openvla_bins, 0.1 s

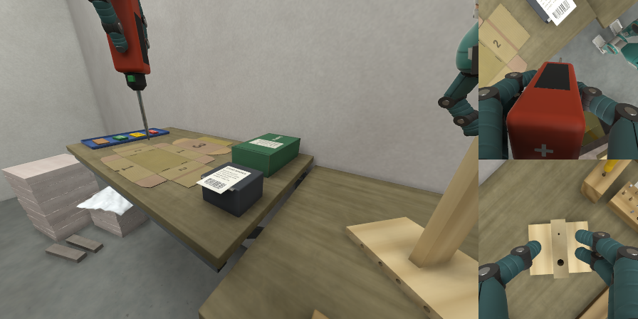R 349 -38 223, 49 77 40, 18 36 -92, 39, tips 0 -29 145, 12 27 147, -12 28 147. L -173 -178 262, 3 91 41, 15 40 -90, 35, tips 0 23 143, 12 -29 147, -12 -29 147. Base. Head 36 22. Camera 1069, 0 -93 -38

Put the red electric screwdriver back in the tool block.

128 122 126 128 128 128 81 128 128 128 128 128 128 128 128 128 128 128 128 128 128 128 40 128 128 128 128 128 128 128 128 128 128 128 128 128 128
